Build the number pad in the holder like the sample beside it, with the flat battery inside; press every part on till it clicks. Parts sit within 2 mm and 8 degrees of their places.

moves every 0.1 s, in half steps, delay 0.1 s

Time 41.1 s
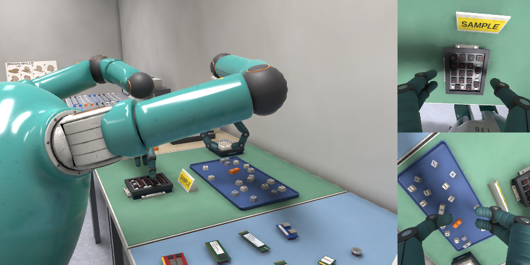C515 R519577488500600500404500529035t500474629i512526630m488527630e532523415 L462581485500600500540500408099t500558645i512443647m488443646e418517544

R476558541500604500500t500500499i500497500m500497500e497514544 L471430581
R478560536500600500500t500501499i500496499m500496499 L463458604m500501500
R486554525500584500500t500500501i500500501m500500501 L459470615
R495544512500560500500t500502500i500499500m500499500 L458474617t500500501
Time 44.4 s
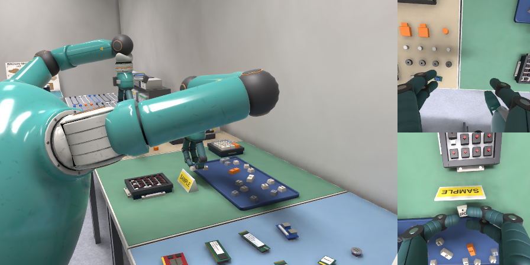C515 R492589489500600500463500593008t500486629i512512631m488510629e530523426 L439560548500600500540500408098t500558645i512443646m488443647e367515563

R390500459498506501500
R391502461498506501500
R396502463499506503500
R419506469501504502500
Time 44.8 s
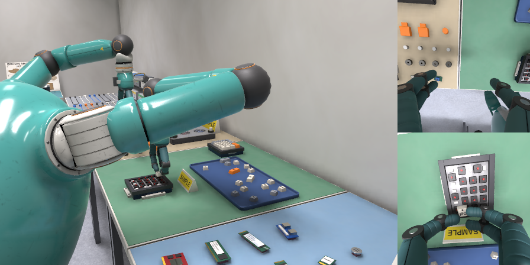C515 R468589480501600500467500594008t500485629i512512631m488510629e526522437 L439560548500600500540500408098t500558645i512443646m488443647e367515563

R446512478500504500500e481492538
R472510489e489498523
Re497504508
hold
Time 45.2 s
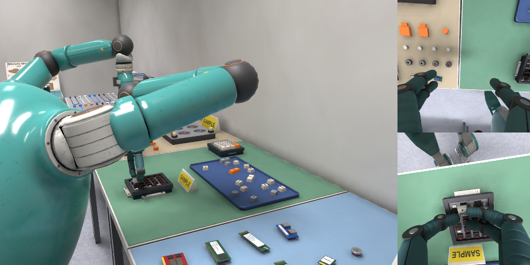C515 R458591476501600500469500595008t500485629i512512631m488510629e523521443 L439559548500600500540500408098t500558645i512443646m488443647e367515562

hold
R499502503
R499504503
R499508503
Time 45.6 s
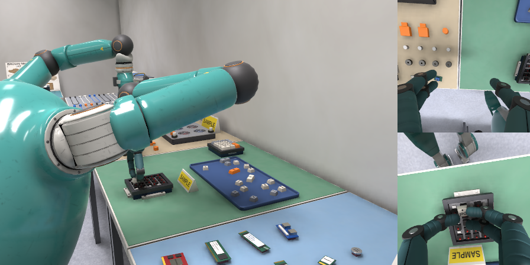C515 R458591476500600500469500595008t500485629i512512631m488510629e523522443 L439560548500600500540500408098t500558645i512443646m488443647e367515563

R501510502
hold
hold
R500500500
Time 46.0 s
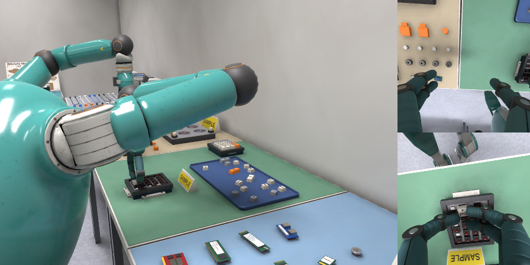C515 R458593477500600500469500595008t500485629i512512631m488510629e523523443 L439560548500600500540500408098t500558645i512443646m488443647e367515563

hold
Rt500502499i500495497
R500502500500502500500t500501500i500498499
R500504500t500499500i500501500m500501500
Rt500498500i500503500m500502500
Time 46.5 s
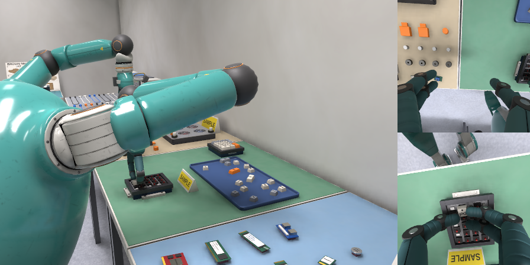C515 R458593477500600500470500595009t500485630i512512631m488510629e523523443 L439560548500600500540500408098t500558645i512443646m488443647e367515563

Rt500496500i500504500m500504500
Ri500506500m500506501
Ri500504500
Rm500504501
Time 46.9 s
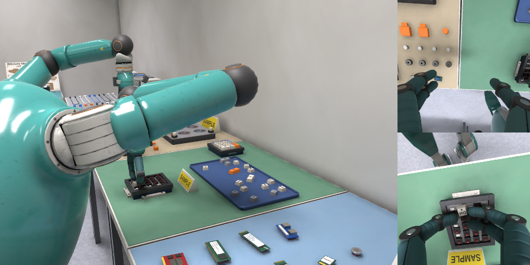C515 R458593477500600500470500595018t500481630i512517631m488515630e523523443 L439560548500600500540500408098t500558645i512443646m488443647e367515563

Rt500498500i500503500m500504501
R500496500500494500500t500496500i500504500m500505501
R500490500500490500500
R500488500500488500500m500503500
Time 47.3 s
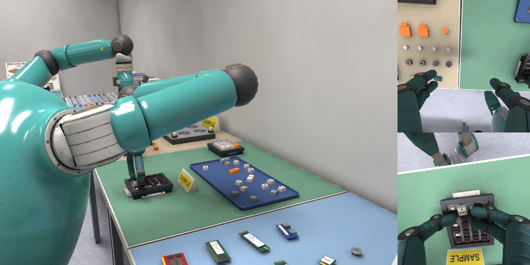C515 R458592477500600500466500594025t500478630i512521631m488520631e523522443 L439560548500600500540500408098t500558645i512443646m488443647e367515563

R500490500500488500500
R498494501500492500500
hold
hold
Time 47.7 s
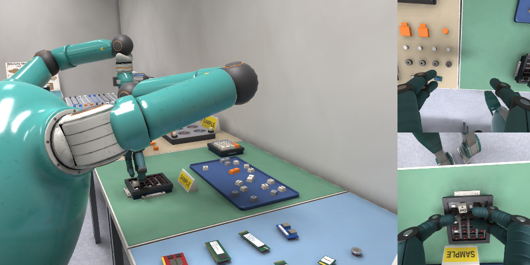C515 R457591477500600500460500592027t500477630i512521631m488521631e523522443 L439560548500600500540500408098t500558645i512443646m488443647e367515563

hold
R499508498t500507500i500494499m500495500
R499514498500498500500
R500512500m500495500
R500508500t500503500i500495500m500495500
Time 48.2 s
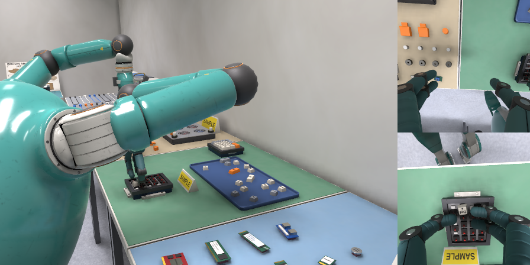C515 R457593476500600500460500591017t500483630i512517631m488517631e523523444 L439560548500600500540500408098t500558645i512443646m488443647e367515563

Rt500502500i500495500m500495500
Rt500502500i500495500m500495500
Rt500503500i500496500m500496500
Rt500504500
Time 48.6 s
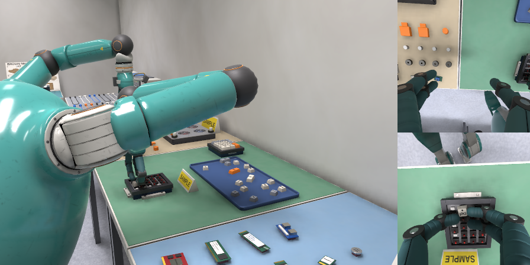C515 R457593476500600500460500591009t500485630i512512631m488512631e523524444 L439560548500600500540500408098t500558645i512443646m488443647e367515563

Rt500501498i500499499m500499499
R500502500500502500500t500502497i500498498m500499499
R500502500500514500500
R502500499500522500500t500503498i500496498m500498499
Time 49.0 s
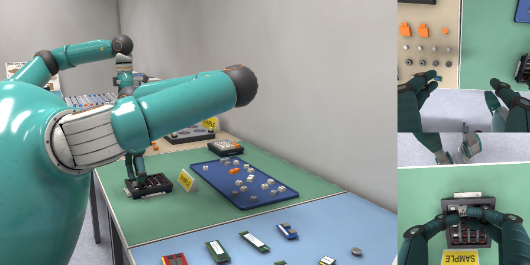C515 R457593476500600500461500592008t500486629i512512630m488510630e523524444 L439560548500600500540500408098t500558645i512443646m488443647e367515563

R502500499500516500500t500503499
hold
hold
Rt500502499i500497499
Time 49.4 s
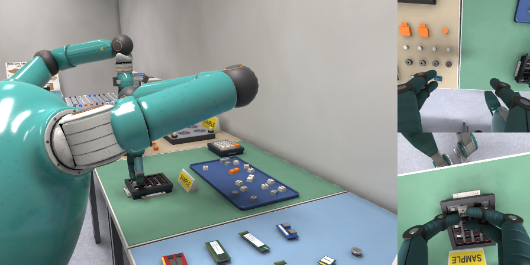C515 R458593476500600500470500595007t500486629i512512630m488508629e524523443 L439560548500600500540500408098t500558645i512443646m488443647e367515563

Rt500501500i500499500
Rt500499500i500501500m500501500
Rt500498500i500502500m500503500
Rt500496500i500504500m500504500
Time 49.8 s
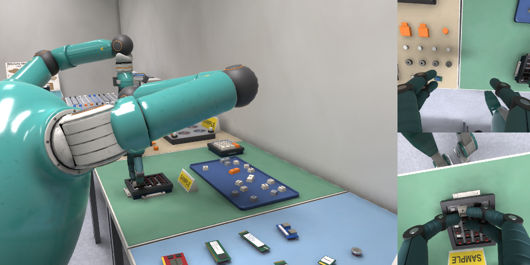C515 R458593476500600500470500595008t500486629i512512631m488509629e524523443 L439560548500600500540500408098t500558645i512443646m488443647e367515563

Rt500496500i500505500m500507501
Rm500506501
Rm500505501
hold
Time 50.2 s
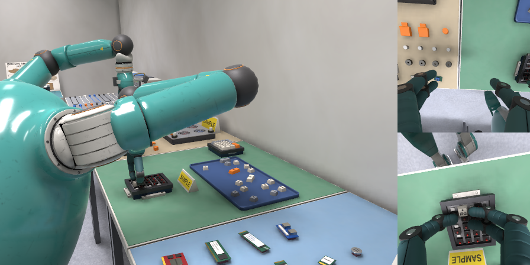C515 R458593476500600500470500595017t500482629i512517631m488515630e524523443 L439560548500600500540500408098t500558645i512443646m488443647e367515563

hold
hold
hold
R497492504506500504500e500490491
R492488506513500504500
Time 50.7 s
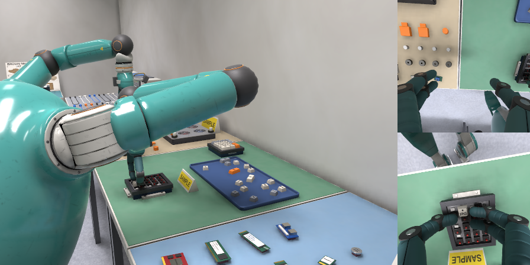C515 R457593477499600502470498595019t500482629i512517631m488517630e524523443 L439560548500600500540500408098t500558645i512443646m488443647e367515563

R487492513521500505500
R485498519521500507500
R488510513514500506500
R495520507
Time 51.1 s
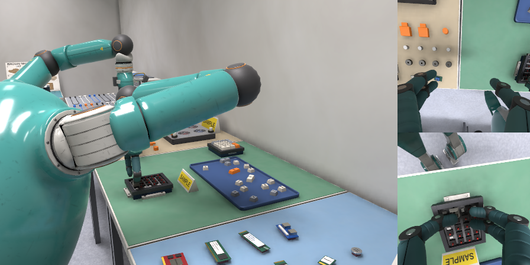C515 R454592480495599515471484594018t500482629i512517631m488517630e525523441 L439559548500600500540500408098t500558645i512443646m488443647e367515563

R497524504
R499524503t500498503
R501522502
Rt500494507
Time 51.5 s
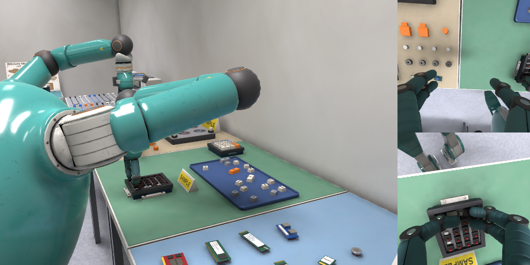C515 R454594480495599515471484594015t500486624i512517631m488517630e525525442 L439559548500600500540500408098t500558645i512443646m488443647e367515563

Rt500493509
Rt500492510
R504514503t500487510i500504500m500504500
R508496507500502500500t500485510
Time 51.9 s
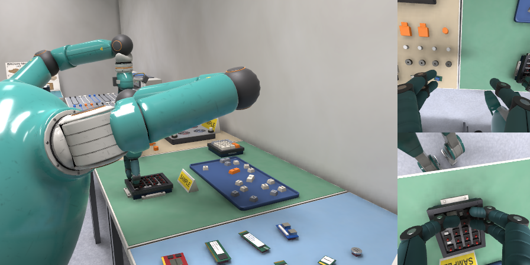C515 R454594480495599515471484594016t500485626i512518631m488518630e524525442 L439560548500600500540500408098t500558645i512443646m488443647e367515563

R520476512500506500500t500484510
R551472530497510499500t500486507
R577476551495514498500t500496501
R590488560493516499500t500505496e512496470
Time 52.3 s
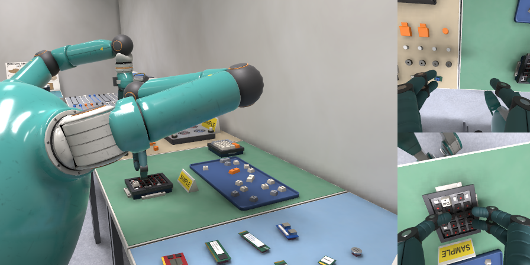C515 R464588487497599512477487597035t500469635i512521631m488521630e526523437 L439559548500600500540500408098t500558645i512443646m488443647e367515563

R592496563493516499500t500508495
R592500563493516499500
R594500562495518498500
R594500562494518496500
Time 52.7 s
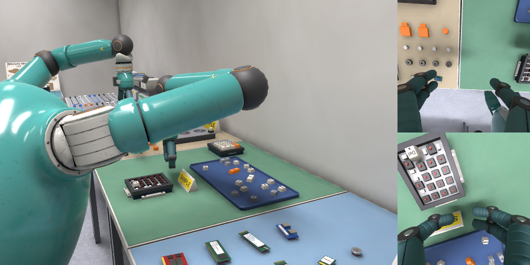C515 R485588501499600507490493599027t500477630i512521631m488521630e527524435 L439559548500600500540500408098t500558645i512443646m488443647e367515563

R592502563492516497500t500501499e492506524
R590508562493516499500e488506533
R583514559495516498500
R557528538495514498500
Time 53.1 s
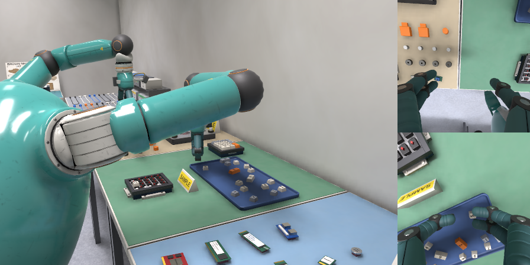C515 R505590514500600501502499600026t500478629i512521631m488521630e525527442 L439560548500600500540500408098t500558645i512443646m488443647e367515563

R528538520497510499500
R508528507
hold
hold
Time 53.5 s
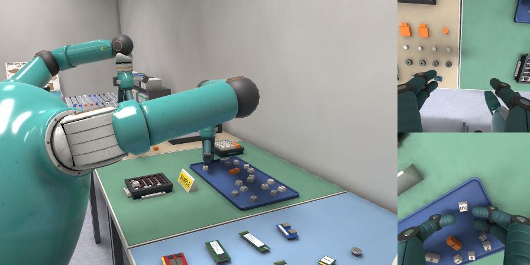C515 R508595517500600500507501600026t500478629i512521631m488521630e524530444 L439559548500600500540500408098t500558645i512443646m488443647e367515563

R500500500
R500502500t500504500i500496500m500496500
R500512500i500495500m500495500
R499522498500502500500t500504500i500495500
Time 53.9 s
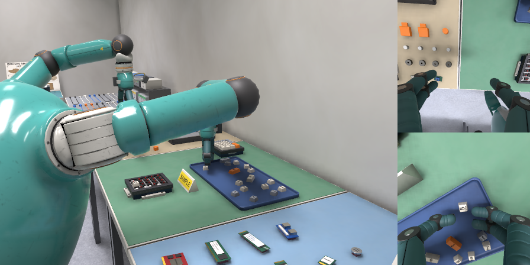C515 R508596517500600500507500600021t500481629i512519631m488518630e524530444 L439559548500600500540500408098t500558645i512443646m488443647e367515563

R499522498t500503500i500495500m500495500
R500514500t500503500i500495500m500495500
Rt500503500i500495500m500495500
R500502500t500503500i500495500m500495500
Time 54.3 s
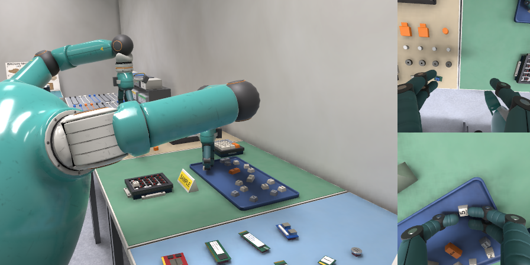C515 R508599517500600500508500600012t500484629i512513631m488513630e525532444 L439560548500600500540500408098t500558645i512443646m488443647e367515563

Rt500504500m500497500
R500500500t500499500i500499500m500500501
Rt500501498i500498498m500500499
R500498500t500502498i500496498m500499499
